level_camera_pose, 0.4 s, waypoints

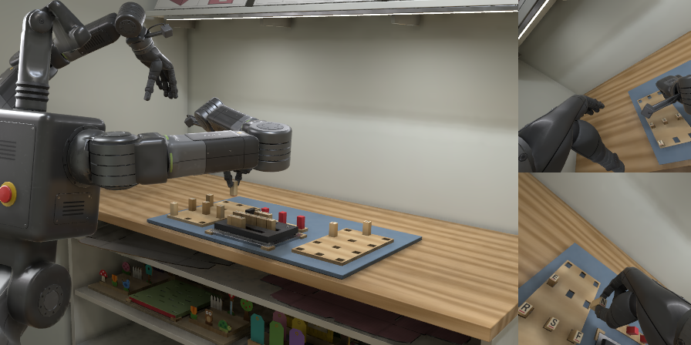R -61 354 1657, 1 100 1, 64 -1 77, 4, tips 16 32 124, 16 58 125, 7 44 66, -10 40 58, -21 40 53. L -266 121 1676, 0 100 0, -47 0 -88, 96, tips 15 12 123, 21 -106 124, 4 -106 125, -13 -107 122, -28 -104 102. Base. Camera 466, 0 19 98, 100 -2 0
R485589664501600501564499577004t500500500i500500500m500500500r500500500l500500500 L433530669500600500453500412096t500500500i500500500m500500500r500500500l500500500 B500500500

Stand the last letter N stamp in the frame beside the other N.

R490589638500600500564500577000t500512496i502489496m500500498r500501499l500500499 L434530669500600500453500412096
